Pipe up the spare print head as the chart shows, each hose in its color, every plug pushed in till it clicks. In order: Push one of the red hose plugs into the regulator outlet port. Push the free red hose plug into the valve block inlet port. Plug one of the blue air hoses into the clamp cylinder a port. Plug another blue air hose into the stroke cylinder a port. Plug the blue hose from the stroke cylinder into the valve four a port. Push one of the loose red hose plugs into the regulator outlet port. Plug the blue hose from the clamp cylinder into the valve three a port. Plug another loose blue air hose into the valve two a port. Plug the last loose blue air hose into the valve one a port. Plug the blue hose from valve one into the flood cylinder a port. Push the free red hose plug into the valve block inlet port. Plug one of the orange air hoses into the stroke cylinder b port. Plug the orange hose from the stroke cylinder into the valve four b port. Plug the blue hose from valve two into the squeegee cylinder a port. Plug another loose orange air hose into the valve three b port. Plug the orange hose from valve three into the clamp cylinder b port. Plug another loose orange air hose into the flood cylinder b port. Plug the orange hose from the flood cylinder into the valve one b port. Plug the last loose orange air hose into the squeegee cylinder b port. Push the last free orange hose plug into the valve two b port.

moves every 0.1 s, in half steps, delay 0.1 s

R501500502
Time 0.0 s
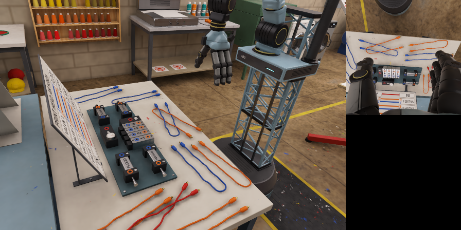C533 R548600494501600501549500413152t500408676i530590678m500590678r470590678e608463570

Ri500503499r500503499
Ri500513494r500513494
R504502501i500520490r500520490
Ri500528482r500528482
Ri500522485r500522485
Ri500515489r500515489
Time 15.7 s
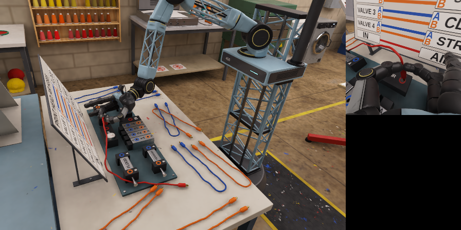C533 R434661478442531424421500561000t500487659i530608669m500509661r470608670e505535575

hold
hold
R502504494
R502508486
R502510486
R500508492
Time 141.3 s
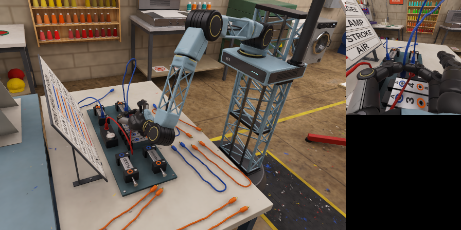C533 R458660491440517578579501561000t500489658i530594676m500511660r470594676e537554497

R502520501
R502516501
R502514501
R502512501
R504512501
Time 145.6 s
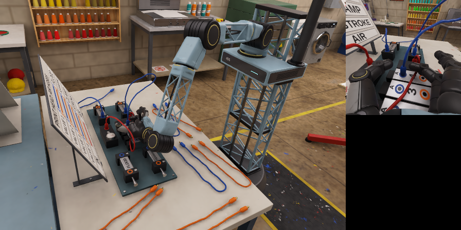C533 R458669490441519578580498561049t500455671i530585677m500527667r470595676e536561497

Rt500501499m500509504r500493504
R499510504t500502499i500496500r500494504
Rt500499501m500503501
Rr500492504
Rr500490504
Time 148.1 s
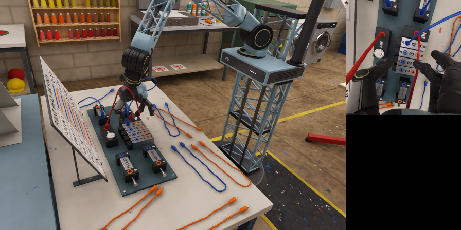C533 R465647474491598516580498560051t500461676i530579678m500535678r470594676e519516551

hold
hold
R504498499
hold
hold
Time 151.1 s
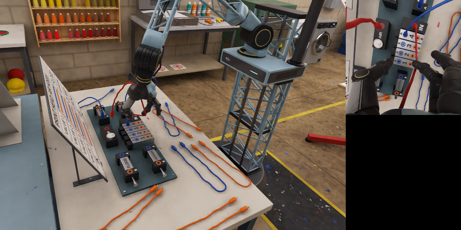C533 R476646470485598516577501564047t500461676i530579678m500532678r470594676e523511548

R591498456499494498500
R596498452499494496500
R585504467501494498500
R568514483501492498500
R565514487501490498500
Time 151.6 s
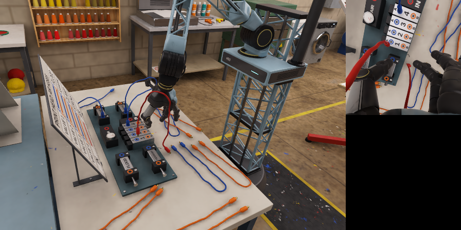C533 R496648461485598514571501570052t500461676i530579678m500536678r470594676e528508542

R571514480501490498500
R572518478501490498500
R572520478500488500500
R570522477500488500500
R572524476500488500500
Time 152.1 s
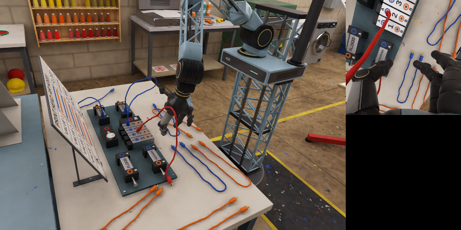C533 R513652455484598513564500577052t500461676i530579678m500536678r470594676e532508535

R570524477500490500500
R572524478498490499500
R572524478498492499500
R567522481500494500500
R558520482500496500500
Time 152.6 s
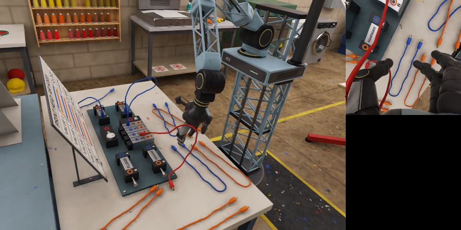C533 R530658449483598512558500581052t500461676i530579678m500536678r470594676e536510526

R537514488
R516506496
hold
hold
hold
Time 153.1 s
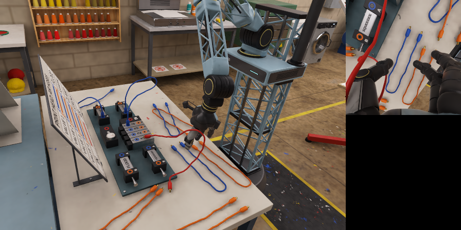C533 R535659448483598512557500582052t500461676i530579678m500536678r470594676e537510523

hold
hold
hold
hold
hold
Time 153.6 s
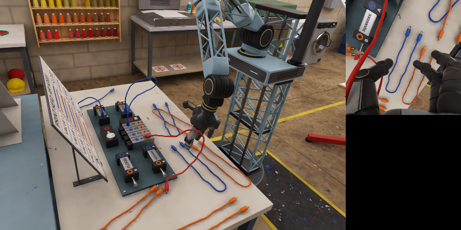C533 R535659448483598512557500582052t500461676i530579678m500536678r470594676e537510523

hold
hold
hold
R499498475504490501500
R497496447510478503500
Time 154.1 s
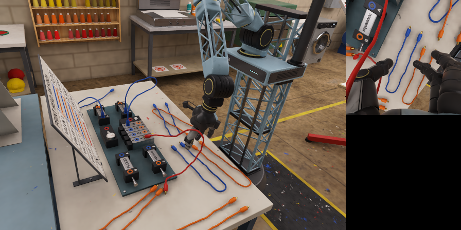C533 R534659447483598512556500583052t500461676i530579678m500536678r470594676e537511522

R498494424515466507500
R497494422519460508500
R492494424520454508500
R488498429523450507500
R482500436525448506500
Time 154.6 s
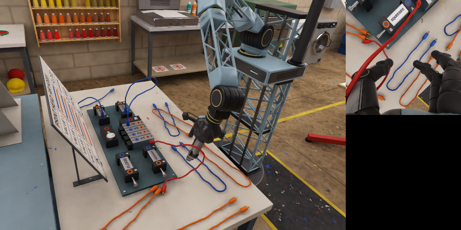C533 R531658428473594520523486596052t500461676i530579678m500536678r470594676e542523507

R478502443527450506500
R469504451527450506500
R463510455530452505500
R458510460530452503500
R455514463532452504500
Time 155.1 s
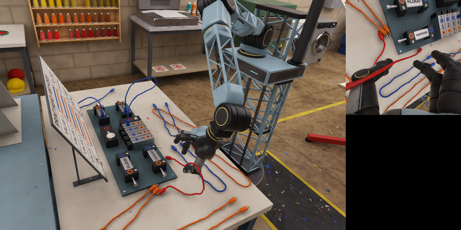C533 R523659415461587529482462591052t500461676i530579678m500536678r470594676e547537494

R449514468532454504500
R449516468533454502500
R443516466535456500500
R440520465536458498500
R440526465534462500500
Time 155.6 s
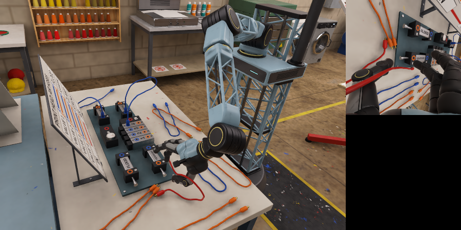C533 R509663406449578536451439562052t500461676i530579678m500536678r470594676e553554484

R438534469529466501500
R446540479523476501500
R455540488514484502500
R472526496
R489510501
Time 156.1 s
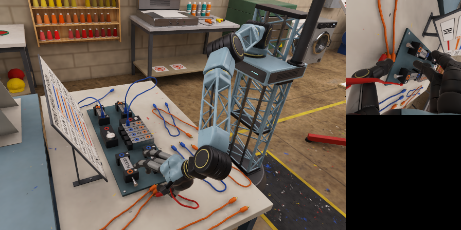C533 R496671401443572540440431540052t500461676i530579678m500536678r470594676e559573478

hold
hold
hold
R513496500487512496500
R523492499475524492500
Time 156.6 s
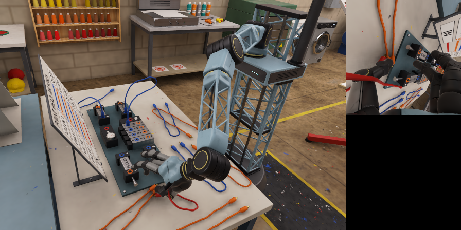C533 R496671401444573539441432544052t500461676i530579678m500536678r470594676e558572479

R525490499469532491500
R523492501469534491500
R519496500470534489500
R517496499472536487500
R516494501474536488500
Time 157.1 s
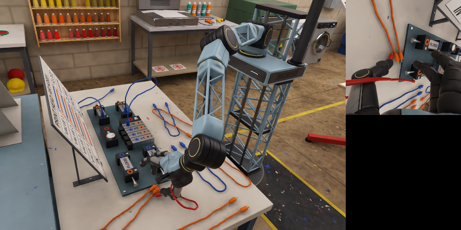C533 R502670399461586532454451574052t500461676i530579678m500536678r470594676e551565484

R516496501474536488500
R517496499477538487500
R515496500477538485500
R518500497479538485500
R517500499479540485500
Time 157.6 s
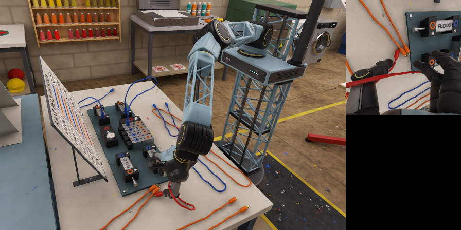C533 R506669398479595524478472593052t500461676i530579678m500536678r470594676e544563489

R518500497482540484500
R518502495484540483500
R521504492486538483500
R524506491488536484500
R516506495493524489500
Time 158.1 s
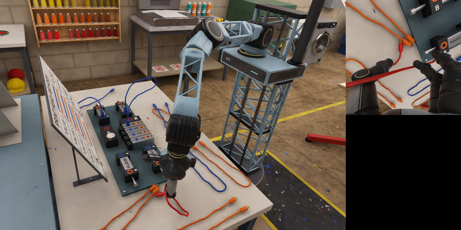C533 R511670396499599515509485598052t500461676i530579678m500536678r470594676e538564494

hold
R504500501
hold
R501498502
hold
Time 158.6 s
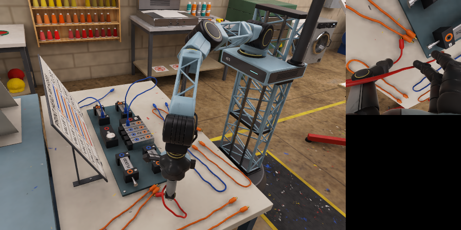C533 R512670395502599514513486598052t500461676i530579678m500536678r470594676e538565494

R504498499496500501500
R516492490483500501500
R527482479468500503500e470454537
R530474476456500506500e460436555
R530468478452500506500e455438564
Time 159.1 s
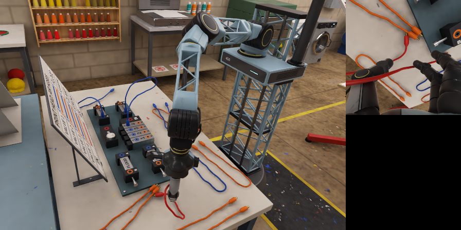C533 R516667391499600496513504599052t500461676i530579678m500536678r470594676e533554501

R526462483453500504500
R517450491457500504500
R514440496466498502500
R509434499
R506432500
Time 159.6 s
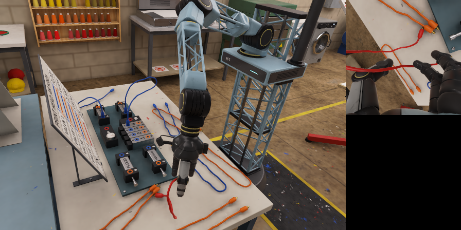C533 R520655387495594466512534593052t500461676i530579678m500536678r470594676e526538516

R506434502
R508434502
R506434502
R506434500
R506440502
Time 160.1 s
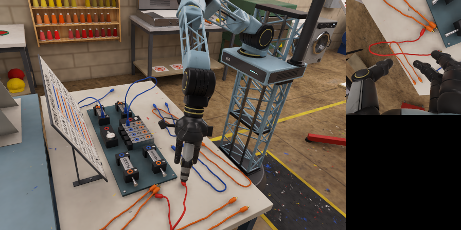C533 R521638387496594466512534593052t500461676i530579678m500536678r470594676e528529520

R505450504
R503474503
hold
hold
hold
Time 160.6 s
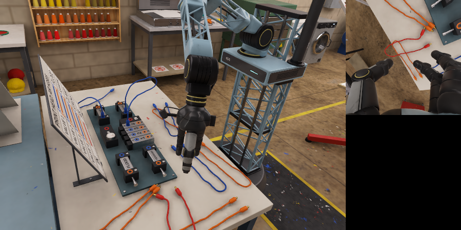C533 R521632387496594466512534593052t500461676i530579678m500536678r470594676e528527521

R497516503504482507500t500492498i500524493m500509498r500529482
R492536506507462517500t500495493i500546479m500505493r500530481
R489550507513442525500t500499488m500500488
R489548507517430528500t500506484m500494484
R489542507518424529500t500509487m500491488
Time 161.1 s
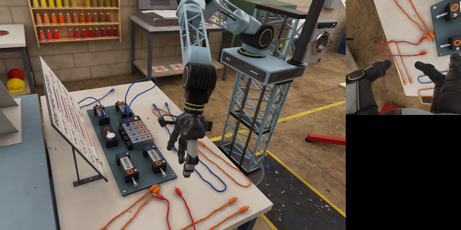C533 R519639389493596472473525593054t500460666i530623659m500537667r470623658e527533518

R492542506519422527500t500508492m500491493
R492536506520422525500m500490498
R494534506520422525500t500503500m500495500
R492532506522422523500t500502501m500495500
R493532504523422522500t500505502
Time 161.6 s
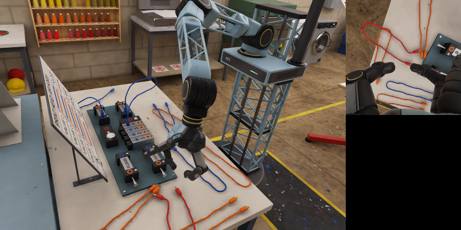C533 R516649390488598482416500555034t500469657i530624657m500526660r470624657e527543513

R495532503523422520500t500504500m500498499
R494532505523422520500t500507498i500498502m500492496r500496503
R492532506524422518500t500501500i500500499m500499500r500501499
R494532505526422516500t500501499i500499500m500497499r500500499
R494534505527422514500t500505498i500497502m500492497r500496504
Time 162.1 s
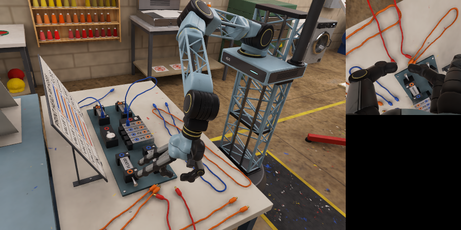C533 R513657391482598492403481487024t500474657i530621660m500521659r470623658e529551506

R496534505529422513500t500500501i500505496m500502502r500501499
R492536506530422511500t500500501i500505496m500504502
R492540506531422509500i500505496
R492546506531422507500i500504496r500505496
R494550505529426507500r500505496
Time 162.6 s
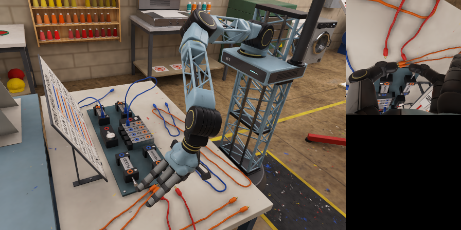C533 R511667392475597503436486424025t500474658i530623659m500523660r470620661e533559500

R496558505524446505500
R497558503515466505500i500504496
R499540504i500503497
R501514502501494502500
hold
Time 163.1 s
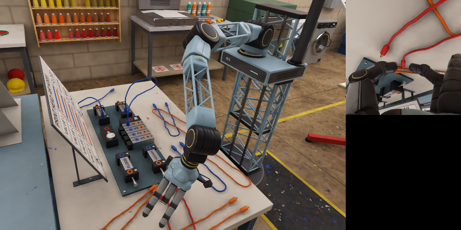C533 R510677393471596507461495408026t500474658i530620661m500524660r470625657e536567496

Ri500503497
hold
R498512501498502499500t500504500i500505495m500497500
R489536501498504499500t500502499m500497499r500499501
R483554501t500508497i500503497m500487494r500496503
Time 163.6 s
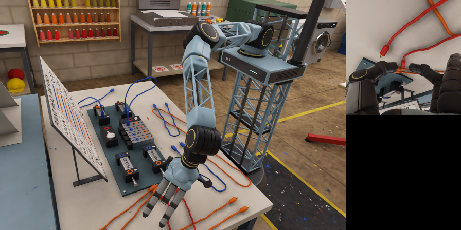C533 R509680393471596507460494408022t500476657i530619662m500522660r470625657e536569496

R487550502500502500500t500501500i500506495m500498500r500499500
R493530504t500502499i500505495m500496499r500499500
R497512503t500508497i500502498m500488495r500496503
Rt500500501i500504497m500502502r500502499
Rt500503500i500502498m500496500r500500501
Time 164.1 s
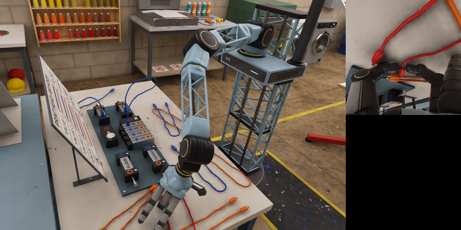C533 R507687392472596506459494409005t500482655i530621661m500510655r470621660e536574495

Rt500497503i500503497m500509505r500503497
Rt500500502i500504496m500501503r500501499
Rt500503501i500504496m500498502
Rt500505501i500504496
Rm500495500
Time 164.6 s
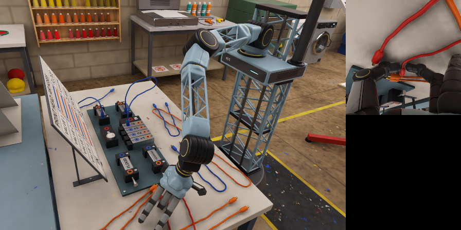C533 R507687393472596507459494409006t500483657i530621660m500513660r470622660e536574495

R501502502t500504501m500495500
Rt500499501m500495500
Rm500494499
Rm500494499
Rm500497499
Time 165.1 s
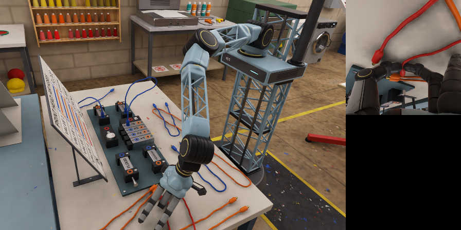C533 R507687392472596507459494409002t500484658i530620661m500509661r470622659e536574495

Rt500505498i500503498m500492495r500501499
Rt500510495i500499501m500486490r500498502
Rt500513493i500495504m500481487r500494505
R501500502i500491507r500492507
R501484502r500491506
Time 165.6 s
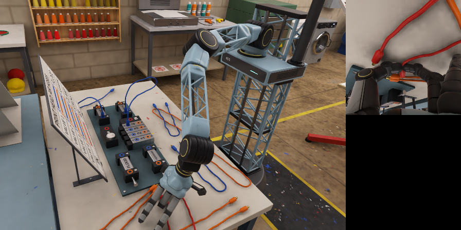C533 R507687393472596507459494409000t500486657i530620661m500507659r470616664e536574495

R501468502i500492506m500482489r500493505
R502456501i500492506r500493504
R504458501t500508496i500492505m500487492r500492505
R504474501t500505498i500492505m500491496r500492505
R501490502r500493504
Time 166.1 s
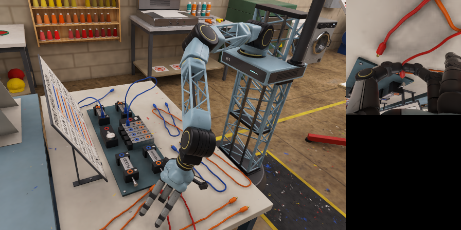C533 R507679393471596507459494409000t500486658i530607671m500507660r470604672e535568496

Ri500494503m500491495
Rt500504498i500496502m500494496r500499500
Ri500499500r500502498
Ri500502499r500511493
Rr500511493
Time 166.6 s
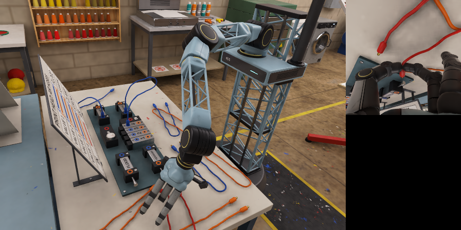C533 R507679393472596507459494409000t500486658i530603673m500508661r470603672e535568496

Rr500511493
Rr500511492
Rr500511492
Rr500510492
Rr500507494
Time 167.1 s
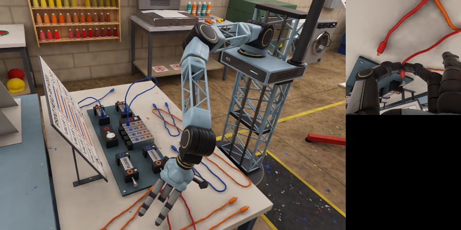C533 R507679393472596507459494409000t500486658i530604672m500508661r470620660e535568496

hold
hold
hold
R498468499498504499500
R493436496498510501500
R486400492494520505500
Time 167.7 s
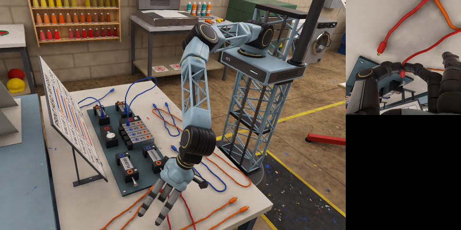C533 R506675392472596507458494410000t500486658i530604672m500508661r470624657e535565497

R481392488492528506500
R470384481488538511500
R461396476485542514500
R452432466485542516500
R439474460486542519500
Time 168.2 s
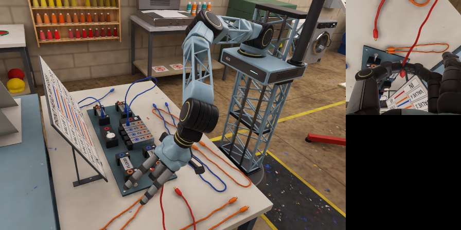C533 R498649387466594507435482426000t500486658i530604672m500509661r470624657e540555494

R436518462483544522500
R441558467476550530500
R445574489472552536500
R444556518470546537500
R439526544471542535500
